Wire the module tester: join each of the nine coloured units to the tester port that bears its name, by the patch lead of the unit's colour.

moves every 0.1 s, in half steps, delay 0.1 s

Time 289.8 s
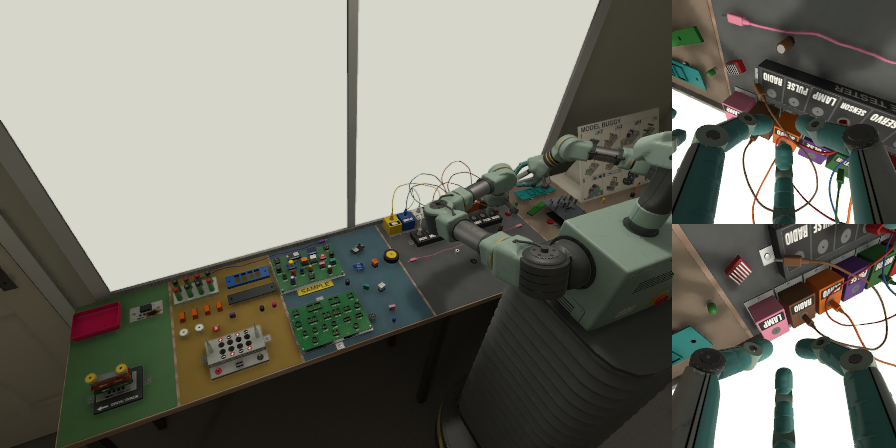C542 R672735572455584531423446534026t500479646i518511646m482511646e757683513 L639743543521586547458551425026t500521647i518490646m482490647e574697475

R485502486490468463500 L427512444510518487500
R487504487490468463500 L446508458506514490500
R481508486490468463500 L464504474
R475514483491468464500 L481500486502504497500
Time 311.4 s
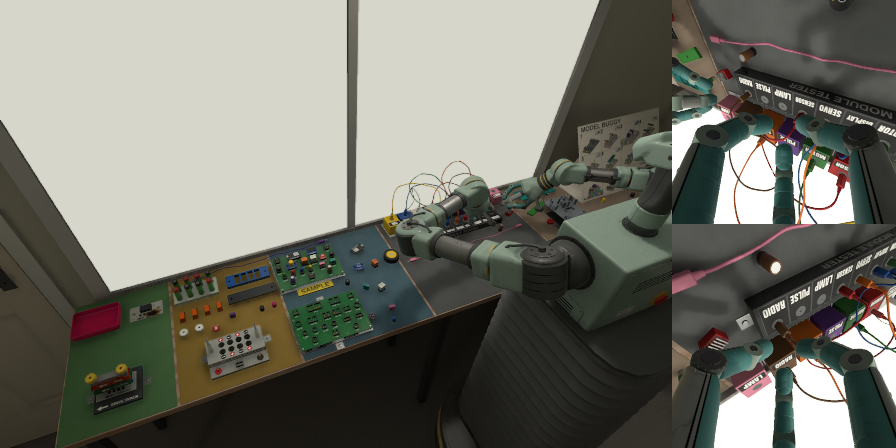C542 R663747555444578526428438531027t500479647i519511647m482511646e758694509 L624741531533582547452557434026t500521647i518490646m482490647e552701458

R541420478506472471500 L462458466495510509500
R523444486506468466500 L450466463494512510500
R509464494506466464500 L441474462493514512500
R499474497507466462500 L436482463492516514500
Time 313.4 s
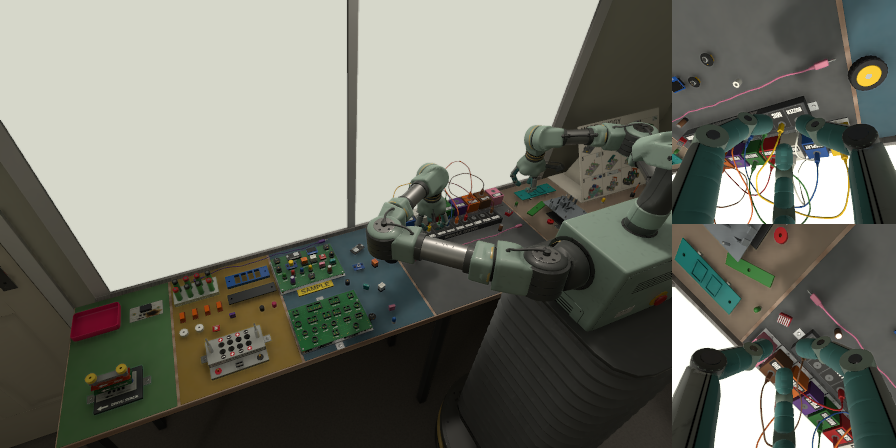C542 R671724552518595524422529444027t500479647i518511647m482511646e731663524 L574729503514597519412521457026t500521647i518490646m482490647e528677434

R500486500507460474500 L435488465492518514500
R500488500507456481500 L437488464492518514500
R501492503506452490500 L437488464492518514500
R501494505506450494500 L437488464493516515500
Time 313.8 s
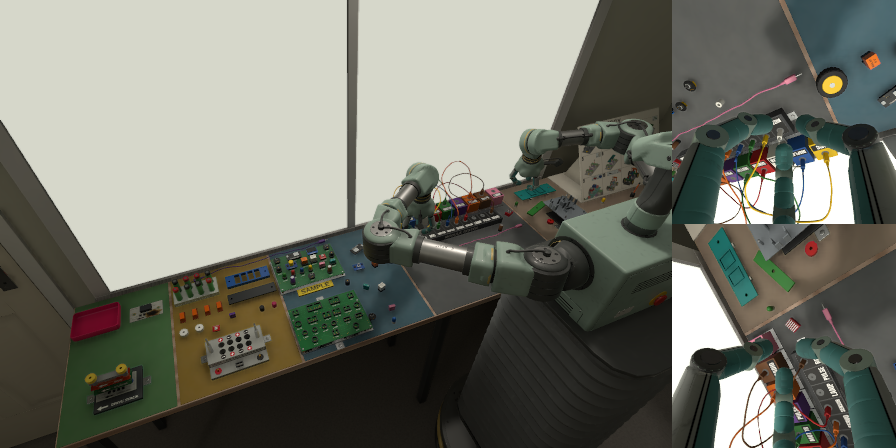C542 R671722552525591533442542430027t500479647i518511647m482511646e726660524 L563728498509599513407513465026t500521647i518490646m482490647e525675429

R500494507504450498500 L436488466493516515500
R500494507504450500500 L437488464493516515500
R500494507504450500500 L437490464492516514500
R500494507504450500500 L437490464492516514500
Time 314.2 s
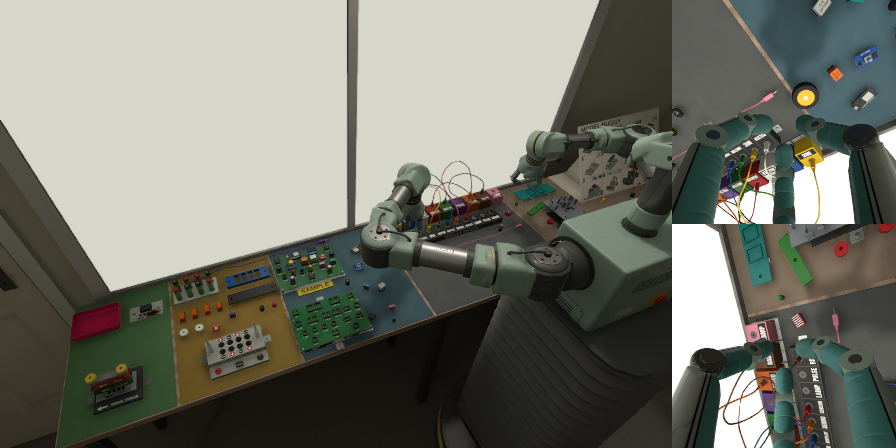C542 R671721554516590541465544417027t500479647i518511647m482511646e730664524 L552726492502600509404504474026t500521647i518490646m482490647e523673423

R500494507504450500500 L437490464492516514500
R500494507504450500500 L437488464493518515500
R500494507504450500500 L435488465493518515500
R500494507504450500500 L436490466493516515500
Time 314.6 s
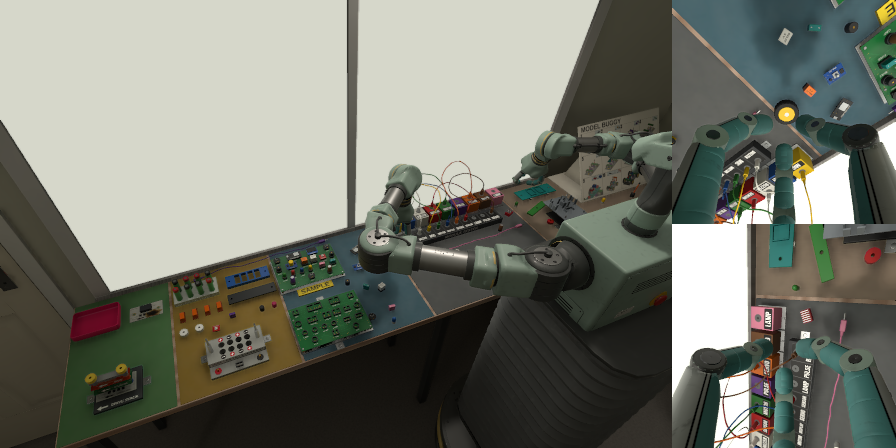C542 R670721556504589546489546412027t500479647i518511647m482511646e737670522 L541725486495600505402496483026t500521647i518490646m482490647e522671418

R500494507504452500500 L441490466492514514500
R501494505503466499500 L461492476494510510500
R502496504503480499500 L481494486
hold
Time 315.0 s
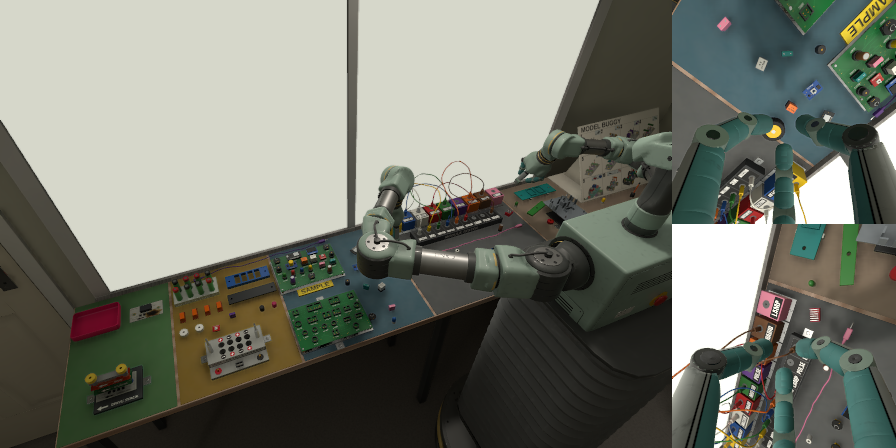C542 R670720557493588547511548413027t500479647i518511647m482511646e743675520 L532724482488599502401489491026t500521647i518490646m482490647e521671413

hold
L501498498
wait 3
R504498498 L503496499
hold
R504498498 L504496500
hold
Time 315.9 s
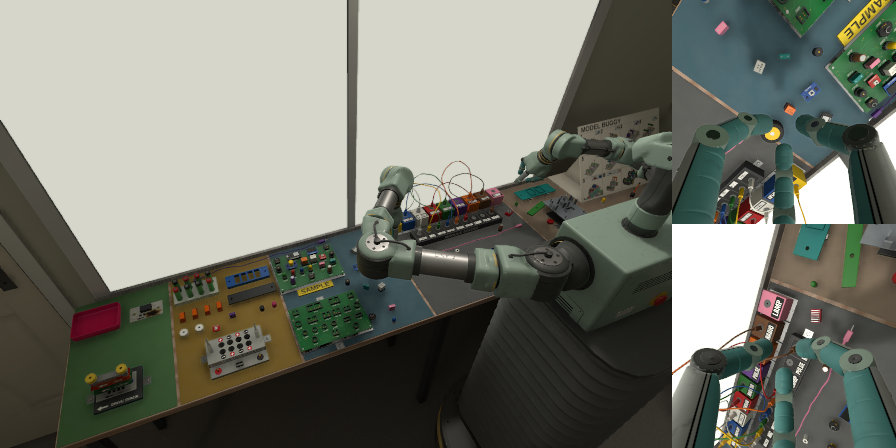C542 R670720557492588548512548413027t500479647i518511647m482511646e744675520 L532724482488599501401488491026t500521647i518490646m482490647e521671413

hold
hold
hold
R502496501500484500500 L487496490499504502500
R502494504503470499500 L473494483497508505500
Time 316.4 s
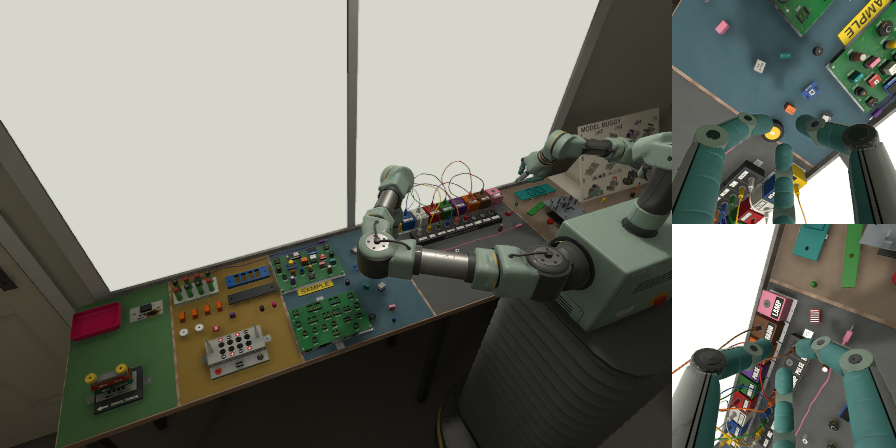C542 R670720557492588548512548413027t500479647i518511647m482511646e744675520 L532724482488599501401488491026t500521647i518490646m482490647e521671413

R503494507503458499500 L464492478496510507500
R501494505504458500500 L469492479498510508500
R501494505504466500500 L475494483498508508500
R500496504502476501500 L482496487
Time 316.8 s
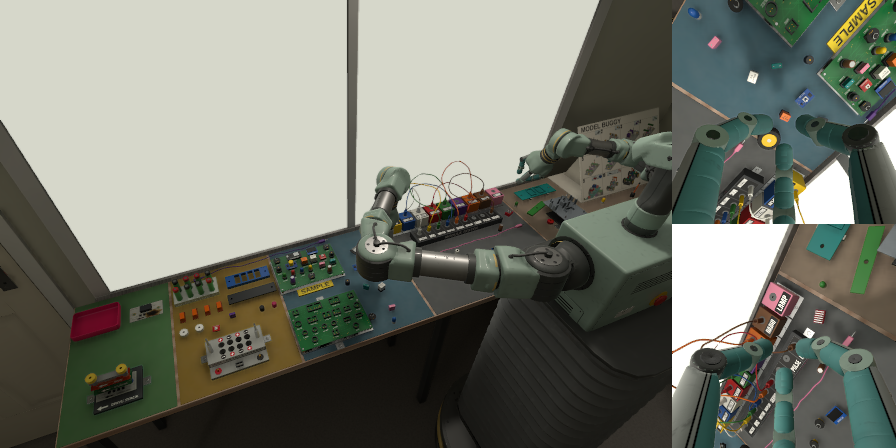C542 R670719558483587546529549418027t500479647i518511647m482511646e748677518 L527723479485599500401485496026t500521647i518490646m482490647e520670410

R501496503502486501500
hold
hold
L501496498
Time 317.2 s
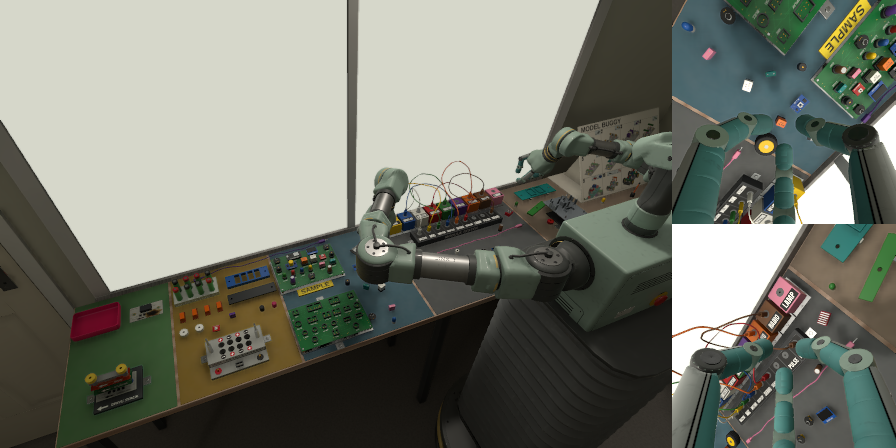C542 R669719559478587545537550422027t500479647i518511647m482511646e750679517 L524723478483599500402483498026t500521647i518490646m482490647e520671409

R502498497
hold
B500501500
B500505500
B500510500
B500517500
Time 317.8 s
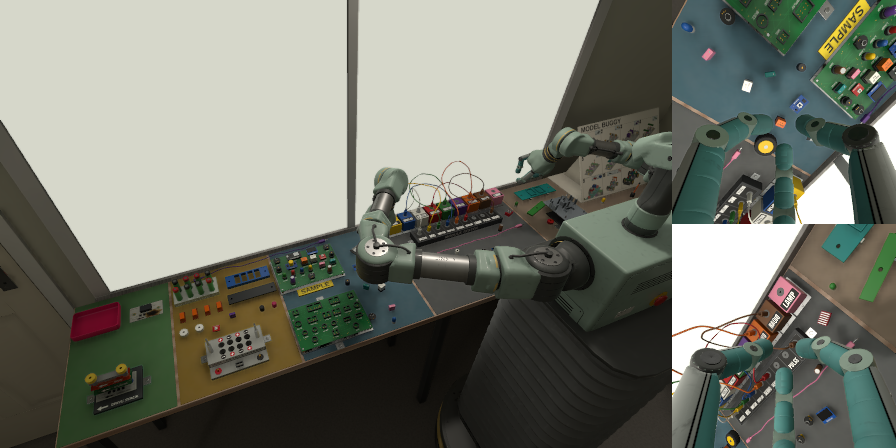C542 R669719559478586545537550422027t500479647i518511647m482511646e750679517 L524723478483598500402483498026t500521647i518490646m482490647e519671409

B500522500
B500528500
B500533500
B500539500
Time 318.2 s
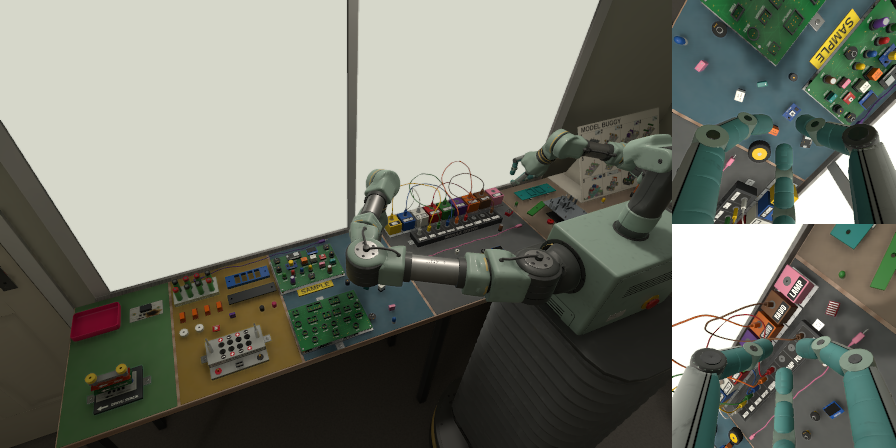C542 R662719556478586545537550422027t500479647i518511647m482511646e742679514 L517723475482598500402482498026t500521647i518490646m482490647e512671406

B500544500
B500548500
B500552500
B500556500
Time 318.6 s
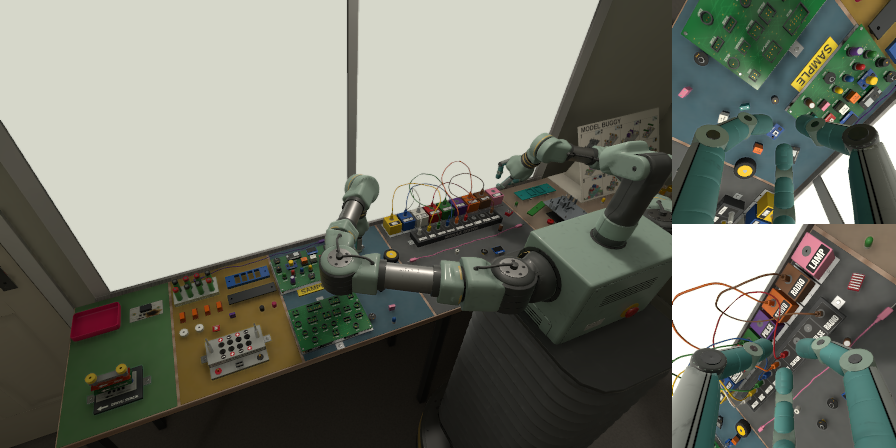C542 R646719550478586545537550422027t500479647i518511647m482511646e726679508 L501723469482598500402482498026t500521647i518490646m482490647e496670400

B500561500
B500564500
B500566500
B500568501
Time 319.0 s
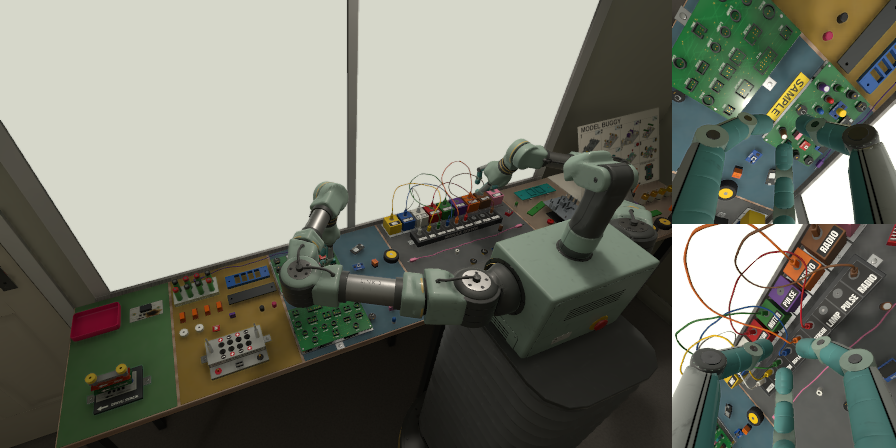C542 R624719542478586545537550422027t500479647i518511647m482511646e704679499 L479723461483598500402483498026t500521647i518490646m482490647e474670391

B500571501
B500573500
B500574500
B500574500
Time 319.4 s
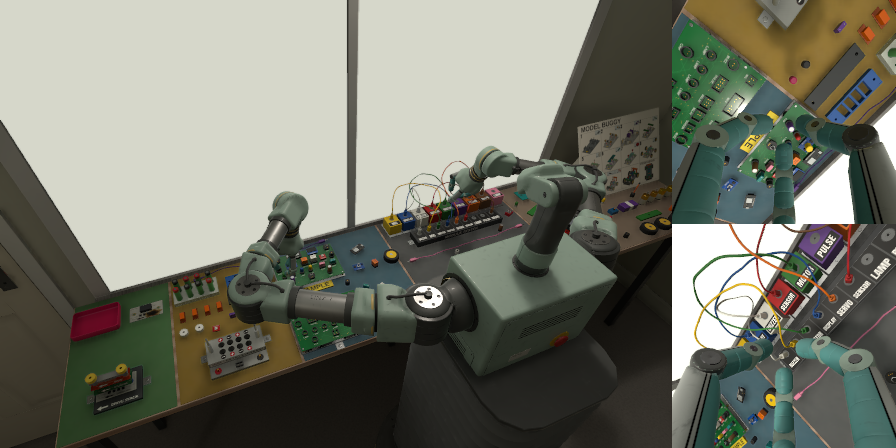C542 R597719532478586545537550422027t500479647i518511647m482511646e678679489 L452723450483598500402483498026t500521647i518490646m482490647e448670381

B500574500
B501574500
B501573500
B500572500
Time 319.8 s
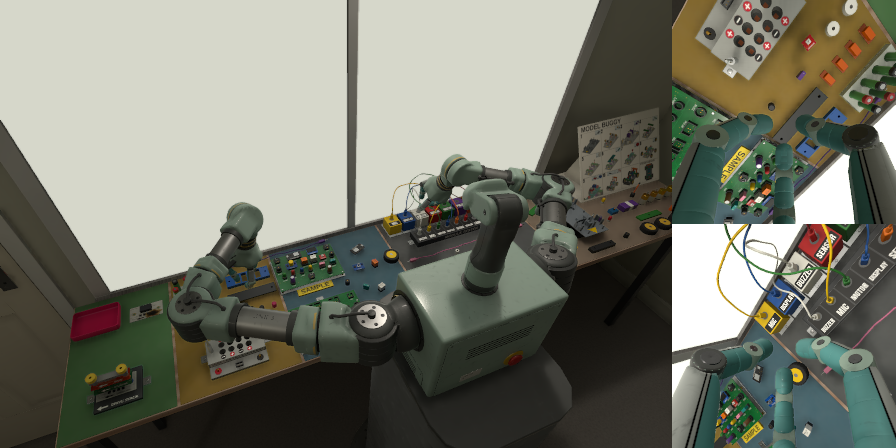C542 R569719521478586545537550422027t500479647i518511647m482511646e650679479 L424723440483598500402483498026t500521647i518490646m482490647e420670371

B500570500
B500568500
B500566500
B500563500
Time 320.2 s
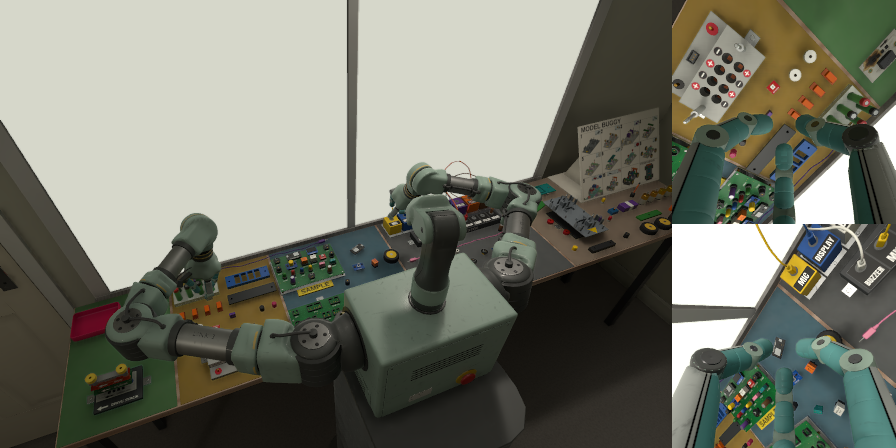C542 R542719511478586545537550422027t500479647i518511647m482511646e624679469 L397723430483599500401483498026t500521647i518490646m482490647e393670361

B500559500
B500555500
B500551500
B500547500
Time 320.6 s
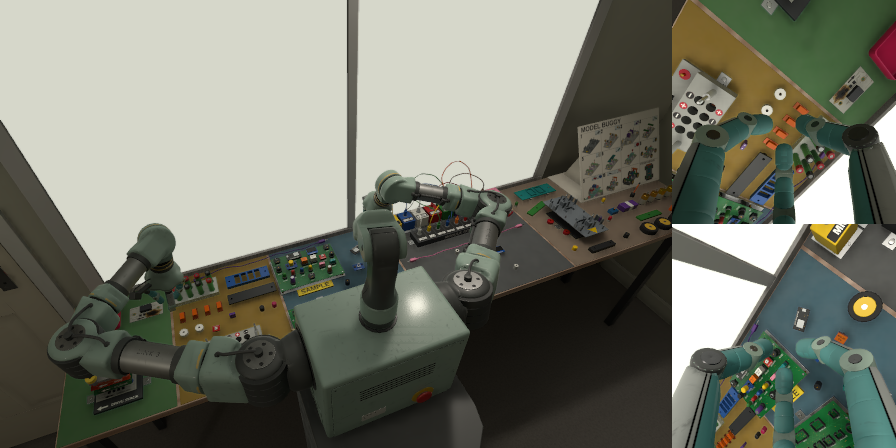C542 R520719502478586545537550422027t500479647i518511647m482511646e601679460 L375723421483599500401483498026t500521647i518490646m482490647e371670352

B500542500
B500537500
B500531501
B500526501
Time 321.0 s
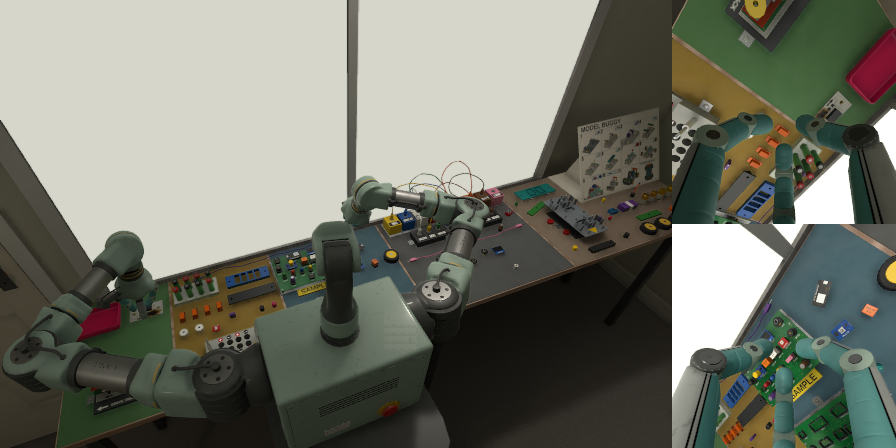C542 R504719496478586545537550422027t500479647i518511647m482511646e585679454 L359723415483599500401483498026t500521647i518490646m482490647e355670346

B500520500
B500515499
B500509500
hold
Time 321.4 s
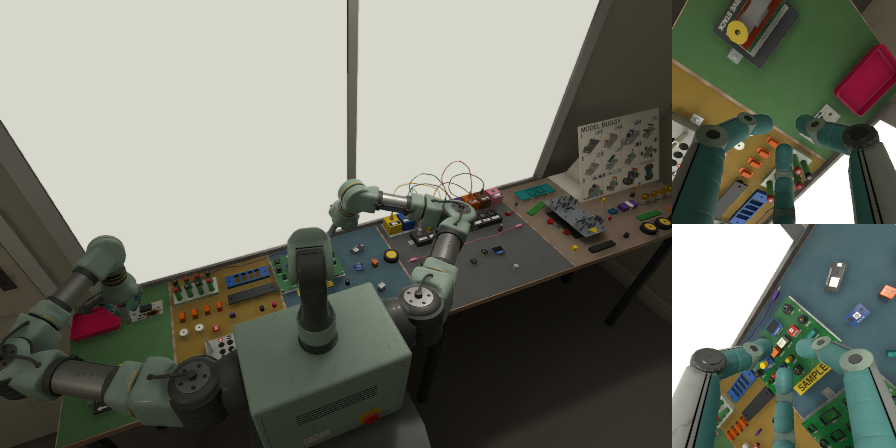C542 R495719493478586545537550422027t500479647i518511647m482511646e577679451 L350723412483599500401483498026t500521647i518490646m482490647e347670343

hold
hold
R500510507t500505500i496497500m504498500
R492522516502496501500
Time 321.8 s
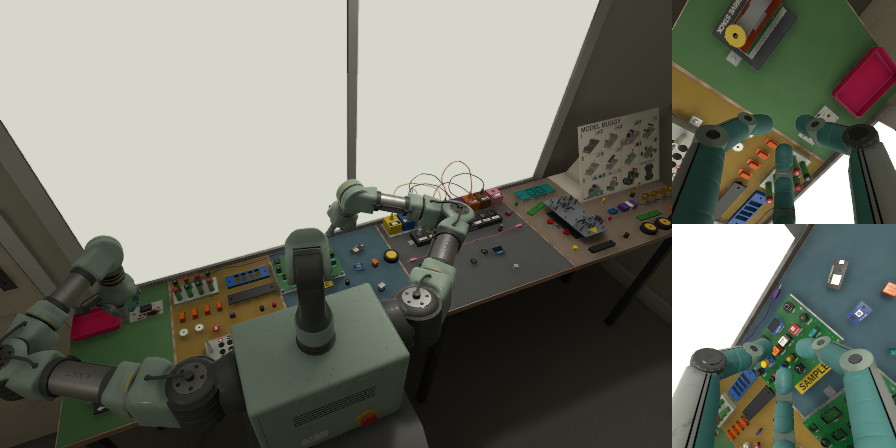C542 R495719493478586545537550422027t500479647i518511647m482511646e576679451 L350723411483598500402483498026t500521647i518490646m482490647e346670343

R484548535503494502500t500505500i496497500m504497500
R476566551505492503500t500505500i495497500m504497500
R473588568507490504500t500505500i495498500m504497500
R469600577507488504500t500505500i495498500m504498500
